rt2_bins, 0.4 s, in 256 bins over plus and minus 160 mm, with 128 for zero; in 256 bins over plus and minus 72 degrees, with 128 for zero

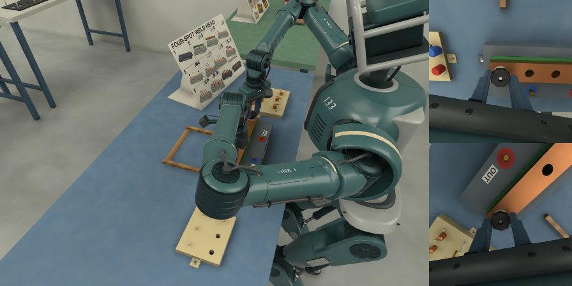R 353 -130 101, -1 0 -100, 56 83 0, 32. L 353 130 100, -1 0 -100, -19 -98 0, 32. Base. Camera 184 723 736, 26 -69 -68, -94 -35 -1

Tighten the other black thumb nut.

0 128 128 128 128 128 64 255 128 128 128 127 128 64 255 128 128 128
